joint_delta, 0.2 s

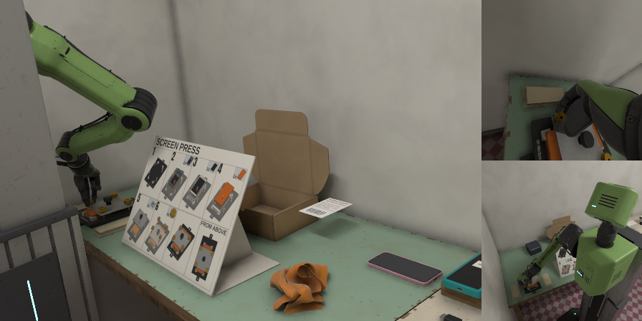R joints -35 43 114 -63 80, 286 -407 49, -2 3 -100, 65 -76 -4, 16, tips 15 31 124, 24 61 125, 6 63 125, -10 41 61. Torso joints 788. Base. Camera -1096 345 528, 66 -70 -26, -74 -66 -10

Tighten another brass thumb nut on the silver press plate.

R519485499458525485t503531486i497486494m500487494r500500498 B500500500
